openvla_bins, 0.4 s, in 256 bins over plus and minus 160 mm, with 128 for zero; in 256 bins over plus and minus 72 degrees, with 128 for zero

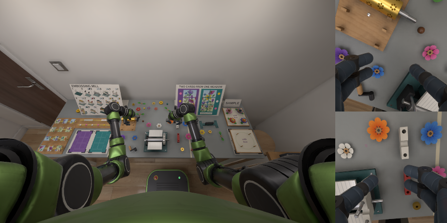R 49 86 878, 1 45 89, 100 1 -1, 36, tips 0 -27 146, 12 26 147, -12 26 146. L -281 82 904, 0 53 85, 93 -31 19, 52, tips 0 35 145, 12 -34 147, -12 -34 146. Base. Head 0 57. Camera 938, 0 -54 -84

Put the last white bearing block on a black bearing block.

148 123 180 122 127 128 73 128 128 128 128 128 128 128 128 128 128 128 128 128 128 128 104 128 128 128 128 128 128 128 128 128 128 128 128 128 128
